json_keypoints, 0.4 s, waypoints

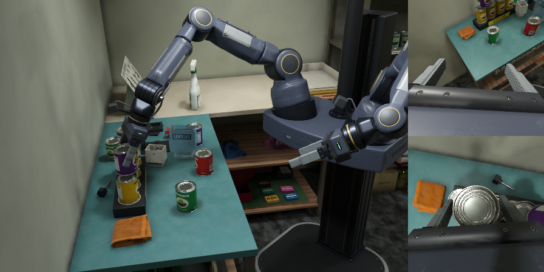R 663 -362 172, 45 -16 -88, -33 -94 0, 83. L 458 151 283, 44 -74 -51, -90 -37 -24, 110. Base. Camera 1189 619 766, -60 -67 -44, -73 68 -4
{"right": {"points": [609.5, -343.0, 277.6, 680.5, -313.9, 171.9, 646.2, -411.0, 172.3]}, "left": {"points": [404.7, 240.4, 343.7, 399.2, 127.4, 267.4, 515.9, 175.5, 298.5]}, "base": [0.0, 0.0, 0.000]}

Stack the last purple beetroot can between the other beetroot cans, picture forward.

{"right": {"points": [593.4, -348.4, 329.9, 664.5, -319.3, 224.3, 630.1, -416.4, 224.6]}, "left": {"points": [404.5, 240.5, 343.7, 399.1, 127.4, 267.4, 515.8, 175.5, 298.7]}, "base": [0.0, 0.2, 0.000]}
